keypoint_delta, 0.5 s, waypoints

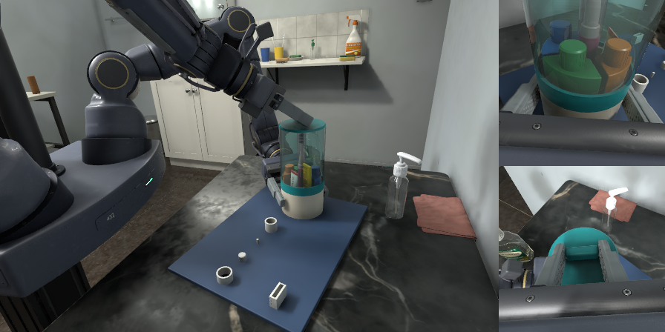R 87 149 553, 78 59 18, 22 0 -98, 39. L 90 322 551, 25 26 -93, -97 0 -26, 88. Base. Camera 365, -3 41 91, 100 8 0

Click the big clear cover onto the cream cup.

R491493499497500516505499479 L498496505483497493523498507 B500500500
